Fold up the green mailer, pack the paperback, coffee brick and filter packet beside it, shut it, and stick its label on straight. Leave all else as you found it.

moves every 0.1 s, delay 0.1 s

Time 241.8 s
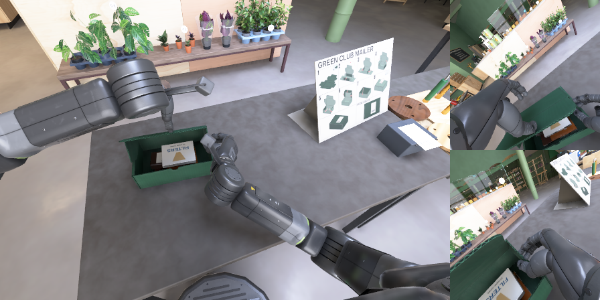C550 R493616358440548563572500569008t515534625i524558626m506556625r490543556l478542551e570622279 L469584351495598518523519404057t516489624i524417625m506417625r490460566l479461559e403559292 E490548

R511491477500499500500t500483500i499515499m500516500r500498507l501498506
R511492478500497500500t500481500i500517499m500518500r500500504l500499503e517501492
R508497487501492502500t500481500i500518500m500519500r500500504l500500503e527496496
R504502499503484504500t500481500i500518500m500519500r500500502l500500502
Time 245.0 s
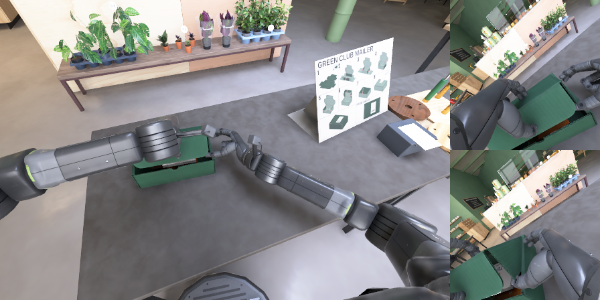C550 R494626364406531514514500599077t515501624i524593626m506593626r490540566l479539560e598608287 L468611353495598521523522405064t515496624i524417625m506417625r490460566l479461559e403571289 E490548

R502498500 Ll500500497
R504497501500499500500t499498500 Lm500504500r500500497
R506496502 Lt501491500r500499498l501499498
R508495503 L499502500
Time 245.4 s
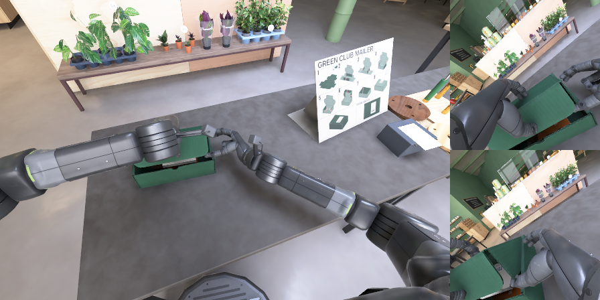C550 R494625364406531514514500599078t515499625i524593626m506593626r490540566l479539560e598607287 L468611353495598522523522405061t515493624i524418625m506417625r490460563l478461557e403571289 E490548

R514493502t499501500 L499507498504499502500r500499499e499502499
R521490502t499502500 L498513495509499503500r500500499l500500499
R528487501t500503500 L499518493512499503500i500504500m499503500
R529485500t501503500 L499518492511500503500t500494500r500500499l500500499
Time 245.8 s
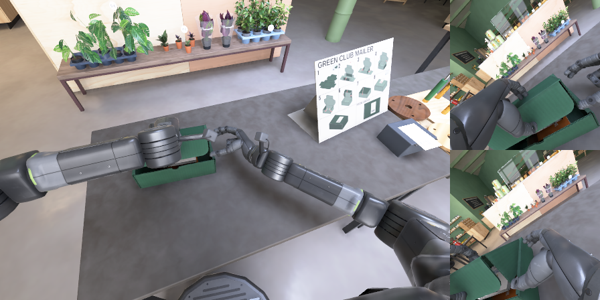C550 R498624365406531513514500599081t514497624i524593626m506593626r490540566l479539560e602604287 L468611353494597525523526406059t516491624i524418625m507417625r490459561l479460556e403572289 E490548

R519490500 L499514494504500501500r500499498l500500499
R507495500t501500500 L499510496498500499500m500503500l500499498
L498506498496499499500r500499498
Li499503500
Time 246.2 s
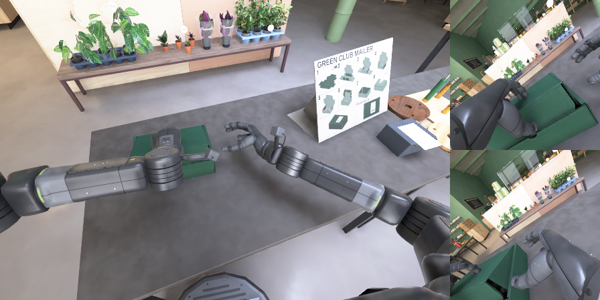C550 R507619366406531513514500599077t515501624i524593626m506593626r490540566l479539560e609598287 L469617351492593535522536409059t516492624i524418625m506417625r490458559l478460554e402576287 E490548

L498502500
hold
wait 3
R498500500
R497500500
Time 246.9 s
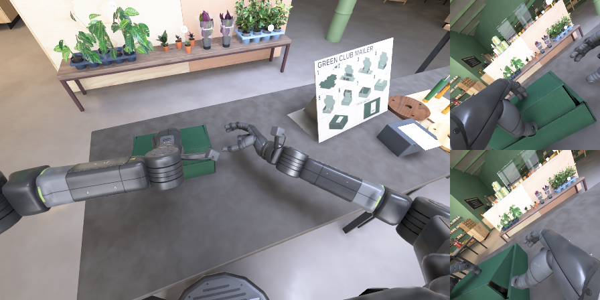C550 R507620366406531513513500599077t515500624i524593626m506593626r490540566l479539560e609598286 L469618350492594534522535409059t516492624i524418625m506417625r490458558l478459553e403576287 E490548

hold
hold
hold
L498504500493499498500t500497500i500501500m500502500
L498507499487499497500t500501500i500501500m500501500
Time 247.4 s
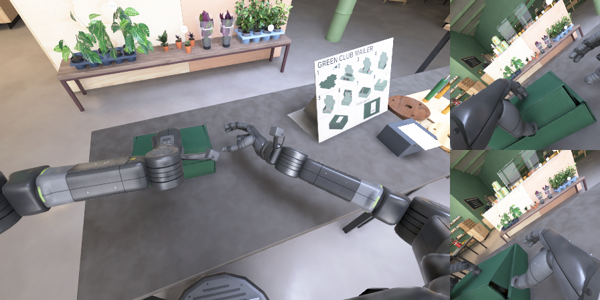C550 R507620366406531513513500599077t515500624i524593626m506593626r490540566l479539560e608599287 L469618350492594534522535409059t516492624i524418625m506417625r490458558l478459553e403576287 E490548

L499508499483499496500t500501500i500499500m500500501e501494503
L499507499483500496500i500499500m500499500e501493504
L499505499483500495500t500499500e501493504
L499505499483500495500
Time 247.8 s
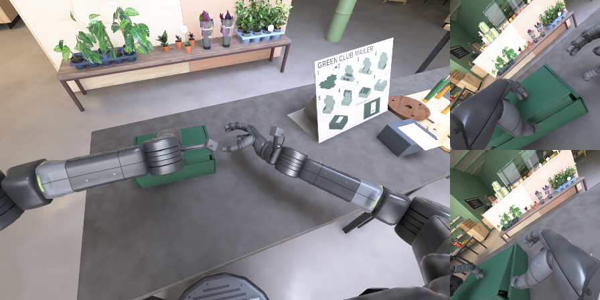C550 R507620366406531513514500599077t515500624i524593626m506593626r490540566l479539560e608599286 L469621349496599516524516404059t516492624i524418625m507417625r490458558l478459553e403575288 E490548

L499505500483500496500i500501500m500501500
L499504500485500496500
L499502499490500497500m499502501
hold
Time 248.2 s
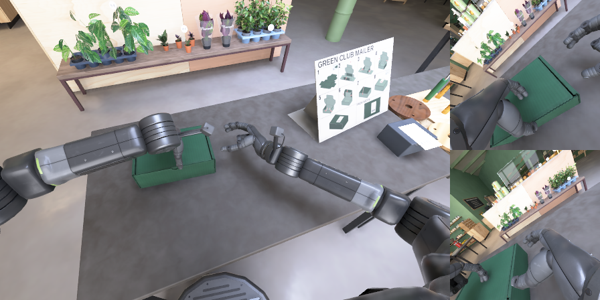C550 R507620366406531513514500599077t515500624i524593626m506593626r490540566l479539560e609599286 L469622349501600496525496403060t516491624i524417625m507416625r490458558l478459553e404573289 E490548

Li500502500
hold
Lm500502500
R502497498t500506500i500495500m500495500 L497494497t499494500i500505500m500506500r500502508l501502507
R506494497t500512500i500489500m500489500 L494480495t499488500i500511500m500511500
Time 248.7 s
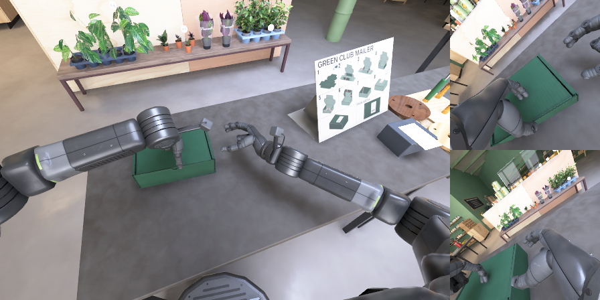C550 R507620366406531513514500599077t515500624i524593626m506593626r490540566l479539560e609599286 L469622349503600491524490403059t516491624i524419625m506416625r490458558l478459553e404573289 E490548

R519488494501500500500t500512500i500489500m500488500 L484467490t500488500i500512500m500512500
R535480490503499500500t500511500i500489500m500488500 L470463482500500499500t500489500i500512500m500512500e470480483
R549476487507495499500t500511500i500489500m500488500 L454468478501501496500t500490500i500511500m500512500e455482466
R555477485513491498500t500510500i500490500m500495500 L443476478502503493500t500490500i500504500m500507500e447487450
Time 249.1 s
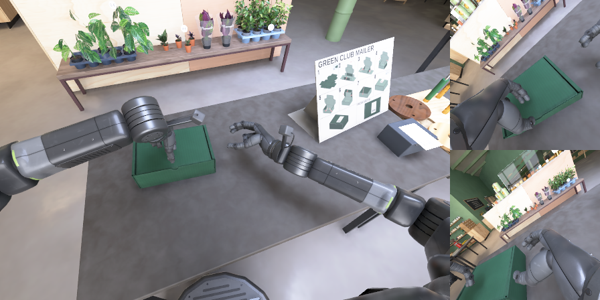C550 R514616364406531513513499599053t515513624i524581626m506580626r490540566l479539560e615594283 L463613345503599490524490404034t515479624i524431625m506429625r490460566l479461560e398568286 E490548

R558482486519487498500t500502500i500494500m500495500 L436484480503505490500t500492500i500504500m500505500e445491436
R557486486522485498500t500502500i500497500 L434491482503506488500t500496500m500503500e451491429
R556487487523484498500i500498500 L434492484504506487500m500501500
R557487487524484497500t500507499i500496499m500496499r500500499l500500499e513486481 L433492484504506487500t500493498i499505499m500505499r500500498l500500498
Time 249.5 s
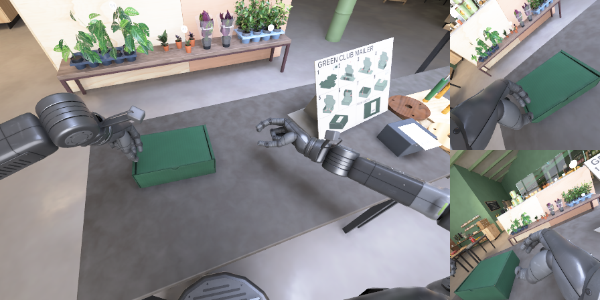C550 R536609359405532506498477597038t515519624i524572626m506573626r490540566l479539560e628583273 L441606338514599493518491402017t515469625i524438625m506437625r490460566l479461560e379564264 E490548

R557487487524485497500t500501500i500499500m500499500r501500500l500500501 L434493484504506488500t500497500i500501500m500501500r500500499l500500499
R558487487524484497500t500501500i500501500r500500501l500500501 L433493484504506488500t500499500r500500501l500500501
R557487487523484498500r500500501 L434493485504506488500t500503501r500500501l500500501
R557487487523484498500 L433493485504506487500t500502500i500499500
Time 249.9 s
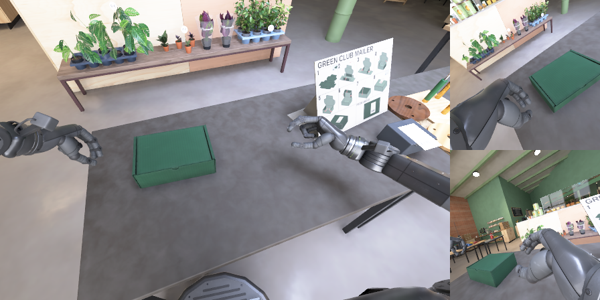C550 R558604354407536497477448583033t515523624i524570625m506571625r490540566l479539560e632578268 L416603332530595497508494401011t515466624i524440625m506440625r490460565l479461559e369558238 E490548

R556487488523484498500l500500499 L435493486504506487500
R556487488523484497500 L435493485504506487500
R545490490519487498500 L448494488503505490500
R525495495 L471496493
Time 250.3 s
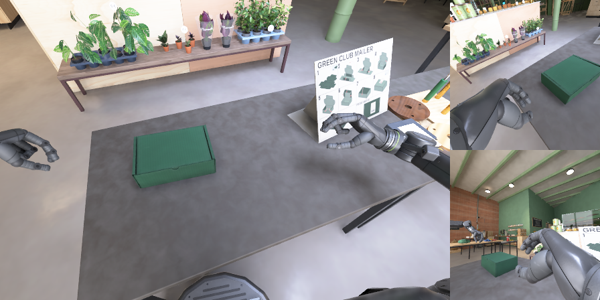C550 R581599348410541489460428557034t515522624i524571625m506571626r490540566l478539560e632576270 L391600326546589499500499400014t515468624i524439625m506439625r490460566l478461560e367554225 E490548

R506499499
R499500500500499500500 L501499500500501500500
hold
hold
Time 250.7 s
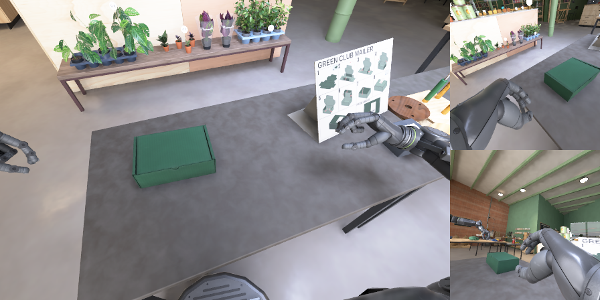C550 R587598347411543487456423547034t515522624i524571625m506571626r490540566l478539559e631577272 L383599324550587499497500400014t515468624i524439625m506439625r490460566l478461560e367554224 E490548

L501500500
hold
R500500502
hold
hold
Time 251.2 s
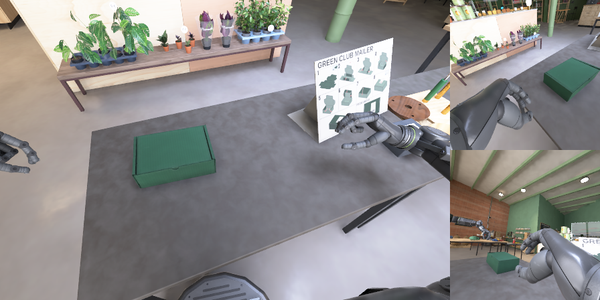C550 R587598347411543487456423547034t515522624i524571625m506571626r490540566l478539559e631577272 L384599324550587499497500400014t515468624i524439625m506439625r490460566l478461560e367554224 E490548

hold
R500499500
B501495499
B504487496
R502500501 B506477493
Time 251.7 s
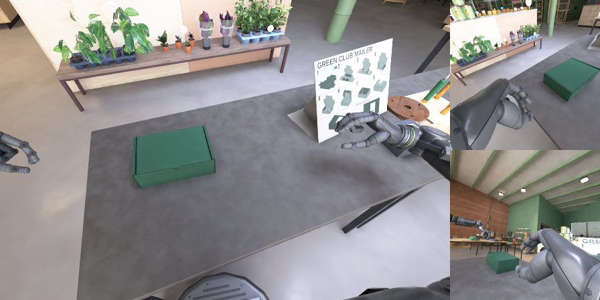C550 R587598347411544487456424547034t515522624i524571625m506571626r490540566l478539559e631578273 L384599324550586499497501400014t515468624i524439625m506439625r490460566l478461560e368554224 E490548

B509468491
B511459489
B513451486
B514444484
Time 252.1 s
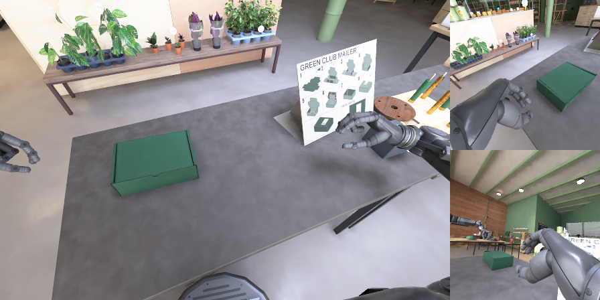C550 R588598347411543487456423547034t515522624i524571625m506571626r490540566l478539559e631578273 L385599324550586499497501400014t515468624i524439625m506439625r490460566l478461560e368554224 E490548

B516439482
B517435482
B518432481
B518431481
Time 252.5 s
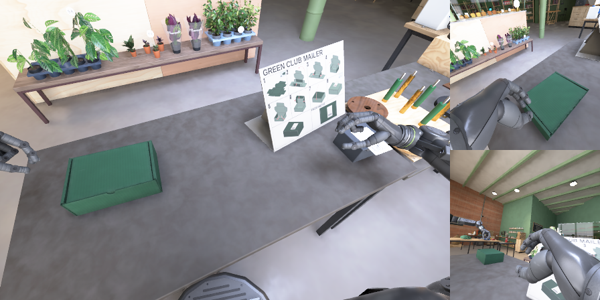C550 R587598347411543487456424547034t515522624i524571625m506571626r490540566l478539559e627578272 L384599324550586499497500400014t515468624i524439625m506439625r490460566l478461560e364554222 E490548

B517432480
B517433480
L499499499 B516435481
B516440483
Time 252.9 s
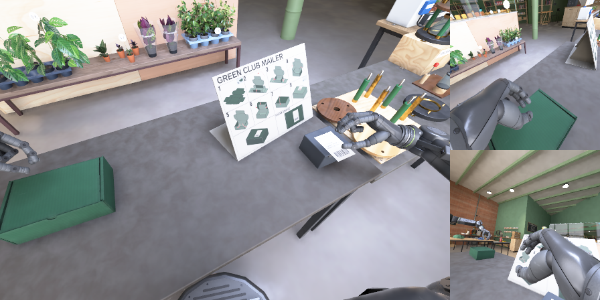C550 R587598347411543487456423547034t515522624i524571625m506571626r490540566l478539559e627578272 L384599324550587499497500400014t515468624i524439625m506439625r490460566l478461560e364554221 E490548

B514445485
B513452486
B510460489
B509468491
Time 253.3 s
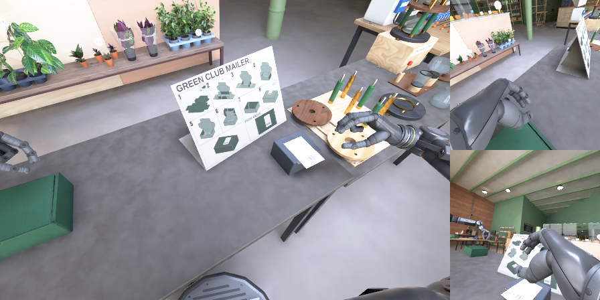C550 R587598347411543487456423547034t515522624i524571625m506571626r490540566l478539559e630577272 L383599324550587499497500400014t515468624i524439625m506439625r490460566l478461560e366554223 E490548

B506478494
B504488496
hold
hold
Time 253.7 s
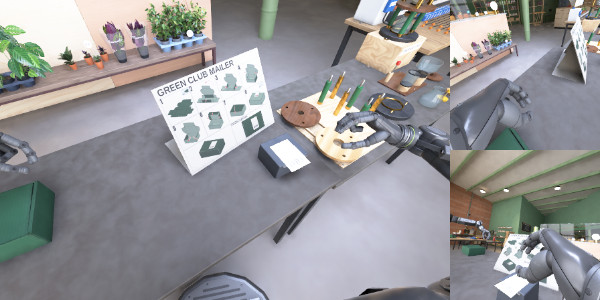C550 R586598347411543487456423547034t515522624i524571625m506571626r490540566l478539559e629577272 L383599324550587499497500400014t515468624i524439625m506439625r490460566l478461560e366554223 E490548

hold
hold
hold
hold
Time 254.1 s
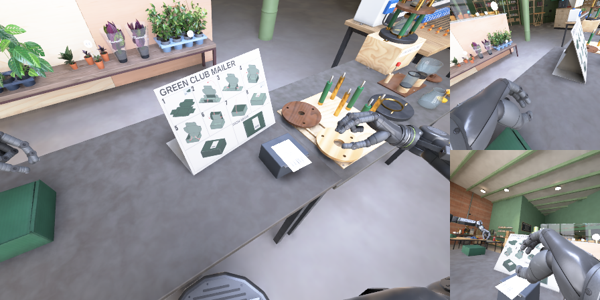C550 R587598347411543487456423547034t515522624i524571625m506571626r490540566l478539559e631578273 L384599324550586499497500400014t515468624i524439625m506439625r490460566l478461560e368554224 E490548

hold
hold
hold
R496517501
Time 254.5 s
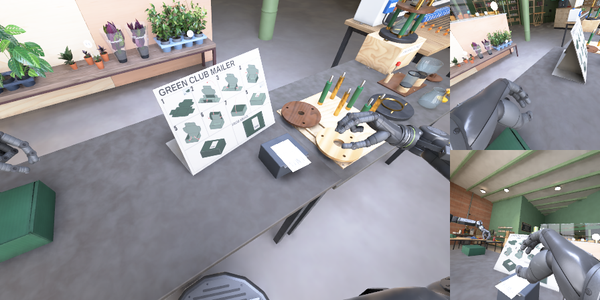C550 R587598347411543487456423547034t515522624i524571625m506571626r490540566l478539559e631578273 L384599324550587499497500400014t515468624i524439625m506439625r490460566l478461560e367554224 E490548

R493536502500499500500
R490549502
R490549502
R488547500500499500500
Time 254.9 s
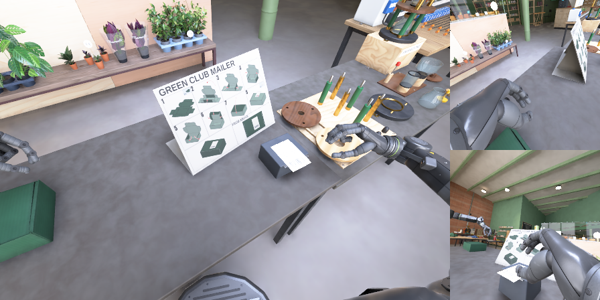C550 R584612348411543486456423547034t515522624i524571625m506571626r490540566l478539559e626584275 L384599324550587499497500400014t515468624i524439625m506439625r490460566l478461560e367554224 E490548

R487542499
R491526498
R496510499
hold
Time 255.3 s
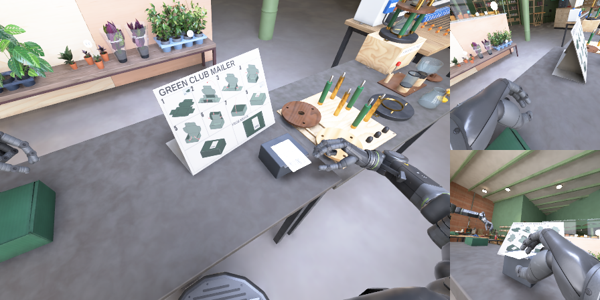C550 R581625347411543486456423546034t515522624i524571625m506571626r490540566l478539559e619593280 L384599324550586499497500400014t515468624i524439625m506439625r490460566l478461560e367554224 E490548

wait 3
R501500500
hold
R501499499
hold
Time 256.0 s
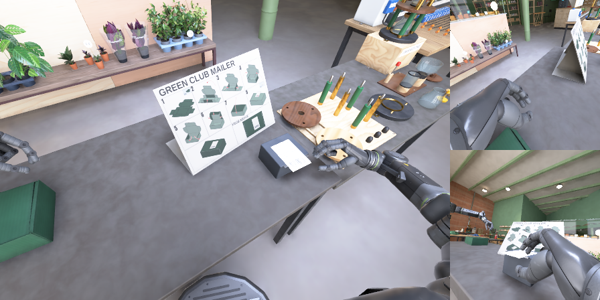C550 R581626347411543486456423546034t515522624i524571625m506571626r490540566l478539559e619593280 L384599324550586499497500400014t515468624i524439625m506439625r490460566l478461560e367554224 E490548

R501499500
hold
hold
R486501500
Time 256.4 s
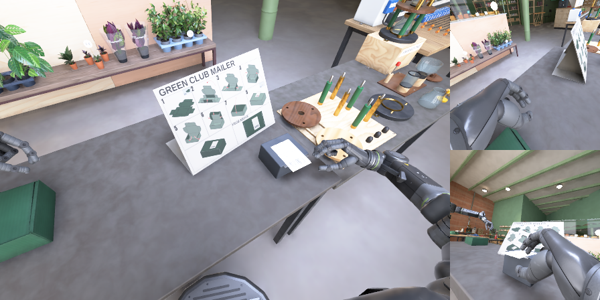C550 R581626347411543486456423546034t515522624i524571625m506571626r490540566l478539559e619593280 L384599324550586499497500400014t515468624i524439625m506439625r490460566l478461560e367554224 E490548

R474502501
R470502499
R476501499
R481500498
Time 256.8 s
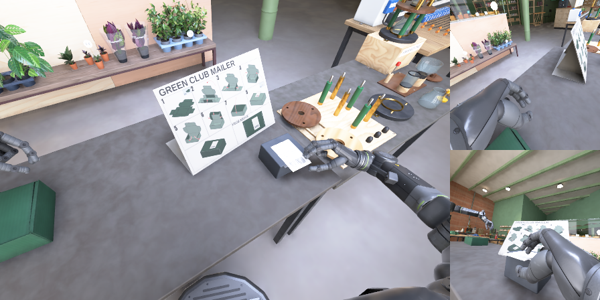C550 R572626347411543485455423546034t515522624i524571625m506571626r490540566l478539559e619594278 L384599324550586499497500400014t515468624i524439625m506439625r490460566l478461560e367554224 E490548

R484500498
R490499498
hold
hold
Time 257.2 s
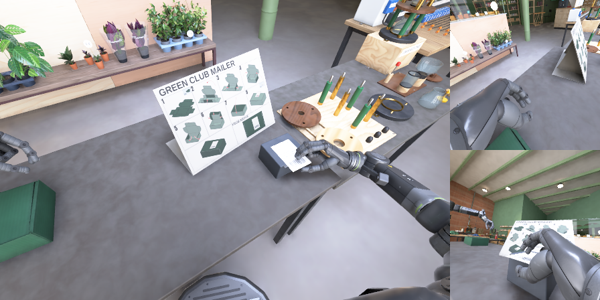C550 R567626347411543486455423546034t515522624i524571625m506571626r490540566l478539559e619595277 L384599324550586499497500400014t515468624i524439625m506439625r490460566l478461560e367554224 E490548

hold
Rt500505500i500495500m500495500
hold
Rt500505500i500495500m500494500
R500500500t500504500i500495500m500494500
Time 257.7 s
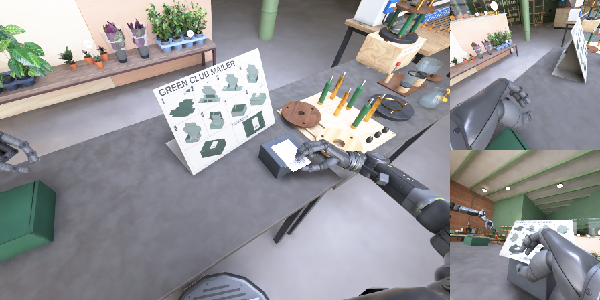C550 R567626347411543486456423546025t515526624i524567625m506567626r490540566l478539559e619595276 L384599324550586499497500400014t515468624i524439625m506439625r490460566l478461560e367554224 E490548

Rt500504500i500495500m500494500
Rt500504500i500495500m500494500
Rt500504500i500494500m500494500
Rt500504500i500494500m500499500
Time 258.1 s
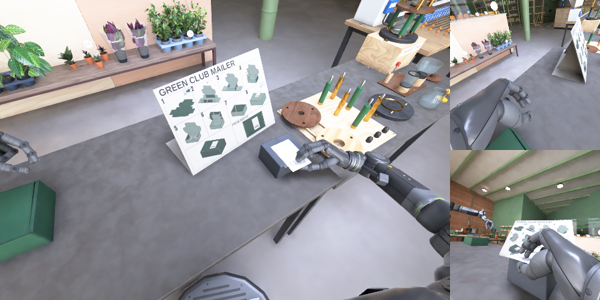C550 R567626347411543486456423546015t515531624i524562626m506561626r490540566l478539559e619595276 L384599324550586499497500400014t515468624i524439625m506439625r490460566l478461560e367554224 E490548

Rt500504500i500494500
Rt500505500i500494500
Rt500505500i500494500
Rt500505500
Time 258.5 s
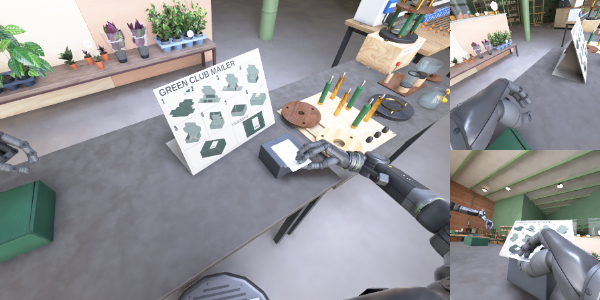C550 R567626347411543486456423546008t515535624i524555626m506561626r490540566l478539559e619595277 L384599324550586499497500400014t515468624i524439625m506439625r490460566l478461560e367554224 E490548

Rt500505500i500497499
Rt500502500m500498499
Rt500505498i499496499m500495498r500500499
Rt501510496i498493498m500492497r500500497l501501498
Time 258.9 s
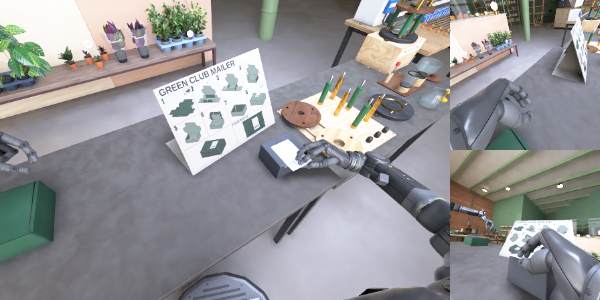C550 R567626347411543486456423546003t515539625i524552626m506561626r490540566l478539559e619595277 L384599324550586499497500400014t515468624i524439625m506439625r490460566l478461560e367554224 E490548

Rt501514494i497492497m500491496
Rr500500497l501501497
Rt501513495r500500497
R501500500i498492497r500500497l500500498
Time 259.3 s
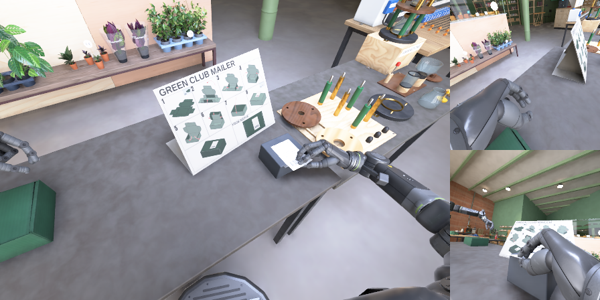C550 R567626347411543486456423546000t515540624i523551626m507559625r490540563l479540557e619595277 L384599324550586499497500400014t515468624i524439625m506439625r490460566l478461560e367554224 E490548

R500497500t502511496r500500497l500500498
R500491500r500500497l500500498
R499486500l500501498
R498482500t502507498i499494498m500499500r500501497l500501498
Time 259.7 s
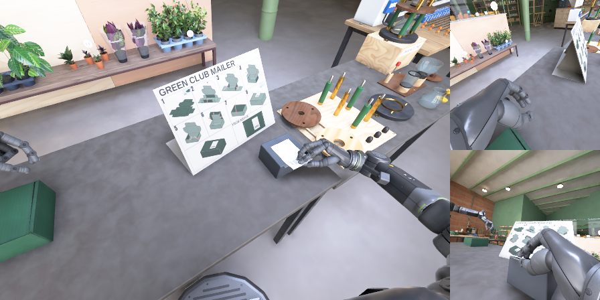C550 R566624346411543486456423546000t515541624i523550626m506556624r490540560l479540554e620594276 L384599324550586499497500400014t515468624i524439625m506439625r490460566l478461560e367554224 E490548

R497479499l500501498
R496476498t502508497l500501498
R496473499t502507498r500501498
R496471499
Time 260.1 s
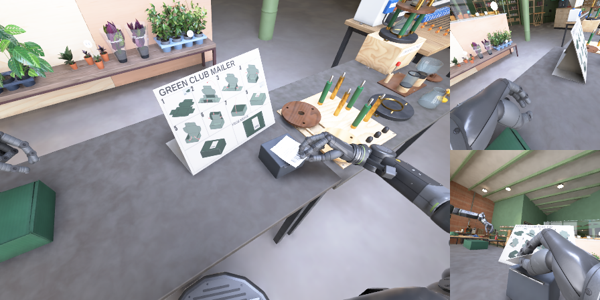C550 R565617346411543486455423546000t515541624i524550626m507557625r490541557l478541552e623590274 L384599324550586499497500400014t515468624i524439625m506439625r490460566l478461560e367554224 E490548

R497469500
R498467499r499502499
R492470498500501501500
R478478494500502500500
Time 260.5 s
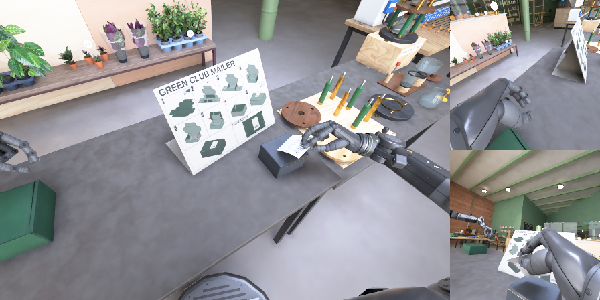C550 R564604346411543486455423546000t515541624i524550626m507557625r490543556l478542551e628584272 L384599324550586499497500400014t515468624i524439625m506439625r490460566l478461560e367554224 E490548

R463487489500503500500
R452492486500503500500
R447495485500504501500t502508497i498494497m499498499
R445495485500504501500t502510496i498493497
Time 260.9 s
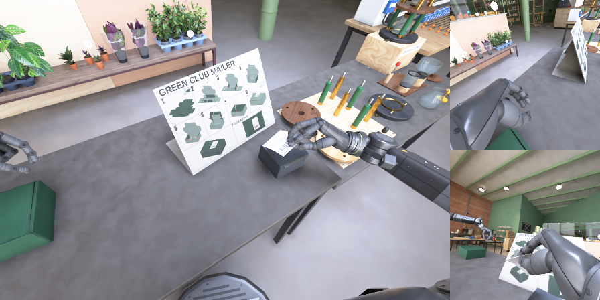C550 R549599342411543489457423548000t515541624i524550626m507557625r490543556l478542551e630581270 L384599324550586499497500400014t515468624i524439625m506439625r490460566l478461560e367554224 E490548

R444496484500504500500t502511496m499497499
R444495484500504500500
R444495484500504500500i497491496m500496498
R445495485500504500500t503511496
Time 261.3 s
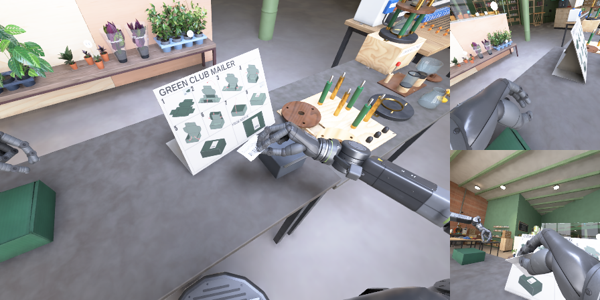C550 R527597336410543494460423550000t515542623i524550625m506557625r490543556l478542551e628586270 L384599324550586499497500400014t515468624i524439625m506439625r490460566l478461560e367554224 E490548

R445496485500504500500
R445496485500504500500
R444495484500504500500
R445495485500504500500
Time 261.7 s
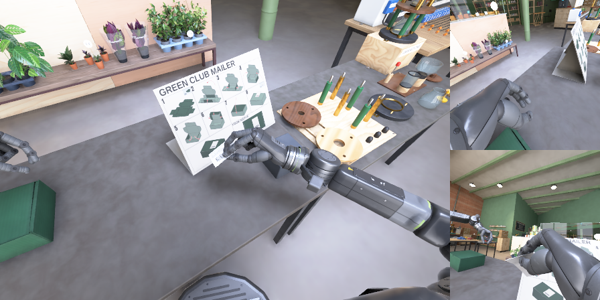C550 R505596330410543498462424552000t515542623i524550625m506557624r490543556l478542551e621594274 L384599324550586499497500400014t515468624i524439625m506439625r490460566l478461560e368554224 E490548

R444495485500504500500
R444496485500504500500
R445495484501504500500
R446495484501504500500e456518524
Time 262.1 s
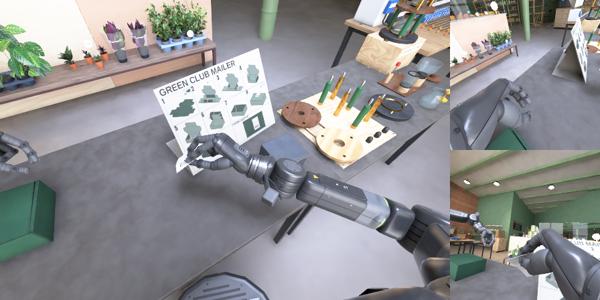C550 R483595324410543503465424554000t515542623i524550625m506556624r490543556l478542551e609601283 L384599324550586499497500400014t515468624i524439625m506439625r490460566l478461560e368554224 E490548

R446495484500504500500
R446495485500504500500
R445496484500504500500t503509497i498492497m500498500
R446496484500504500500t503511496m500497499e441516509
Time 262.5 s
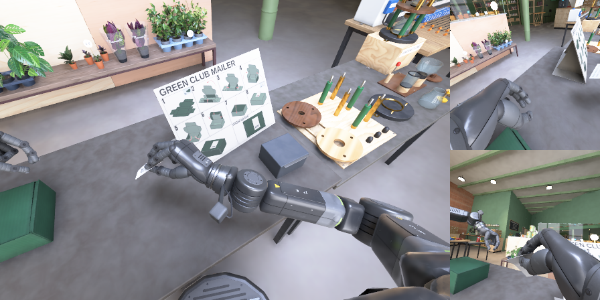C550 R464593319410543507468423556000t515542623i524550625m506556624r490543556l478542551e591608292 L384599324550586499497500400014t515468624i524439625m506439625r490460566l478461560e368554224 E490548

R457496487500503500500i498491497
R477497493
hold
R503499500t503507498i497494498m500499500
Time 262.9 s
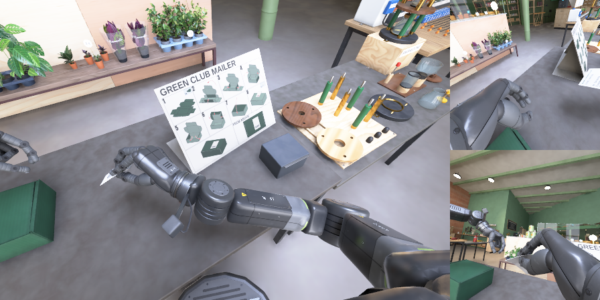C550 R447592314410543511470423557000t515541624i525549625m506557625r490543556l478542551e573613294 L384599324550586499497500400014t515468624i524439625m506439625r490460566l478461560e368554224 E490548

hold
hold
Rt503508497
B499502501
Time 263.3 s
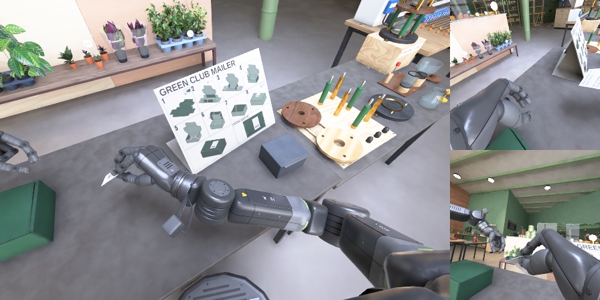C550 R447592314410543511470423557000t515541624i523549625m507557625r490543556l478542551e573613294 L384599324550586499497500400014t515468624i524439625m506439625r490460566l478461560e368554224 E490548

B497510505
B495520510
B492531516
B489540521
